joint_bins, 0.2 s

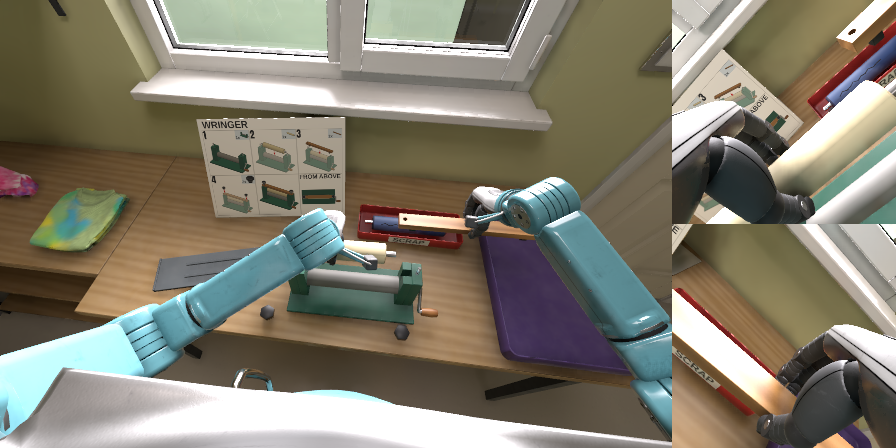R joints 25 33 -29 100 21 -72 32, 511 -253 967, 0 0 -100, 100 -1 0, 26, tips 15 24 124, 21 65 125, 4 66 125. L joints 25 13 -52 108 -4 -89 53, 424 46 958, 0 0 -100, -100 0 0, 37, tips 15 -19 125, 22 -70 126, 4 -71 125. Torso joints 448. Base. Head 6 54. Camera 103 8 1495, 58 6 -81, 11 -99 0

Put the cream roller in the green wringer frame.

128 128 128 128 128 128 128 32 128 128 128 128 128 128 128 128 128 130 110 119 104 117 135 135 59 128 128 128 128 128 128 128 128 128 128 128 128 128 128 128
